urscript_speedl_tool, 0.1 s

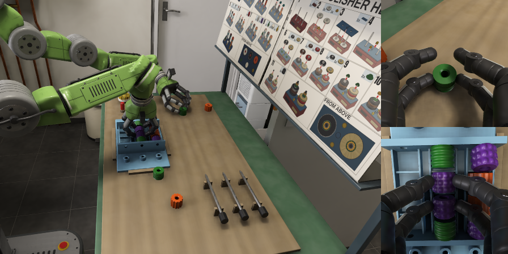R -122 518 759, -8 94 33, 97 0 24, 20, tips 18 -19 145, 18 17 145, -18 21 146, -18 -22 146. L 19 535 977, 64 40 -66, -72 0 -69, 19, tips 18 18 146, 18 -17 145, -18 -21 146, -18 22 146. Base. Camera 582, 5 54 84, 100 -9 0

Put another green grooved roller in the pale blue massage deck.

speedl(in_tool([0.000, 0.000, 0.000, 0.00, 0.00, 0.00]), a=5) # right
rq_move(212) # right
set_thumb([0.000, -0.010, 0.000]) # right
set_index([0.000, 0.000, 0.000]) # right
set_middle([0.000, 0.013, 0.002]) # right
set_ring([0.000, -0.009, 0.000]) # right
speedl(in_tool([0.022, -0.003, 0.021, 0.00, -0.67, 0.00]), a=5) # left
rq_move(221) # left
set_thumb([0.000, -0.021, -0.010]) # left
set_index([0.000, 0.008, -0.017]) # left
set_middle([0.000, 0.014, -0.012]) # left
set_ring([0.000, -0.026, -0.011]) # left
set_base([0.000, 0.000, 0.00])
